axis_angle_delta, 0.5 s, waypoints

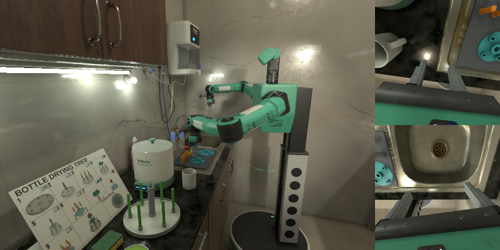R 477 -450 288, 0 0 -100, -1 -100 0, 110. L 532 226 142, 0 0 -100, -18 -98 0, 45. Base. Camera 382 1402 609, 16 -96 -23, -99 -16 -2

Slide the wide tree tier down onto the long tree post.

right position: 0.0 0.0 0.0; rotation: 0.93 -0.35 0.08 0.1
left position: -2.1 -18.1 -1.2; rotation: -0.96 -0.02 -0.29 0.2
base: 0.0 0.0 0.0
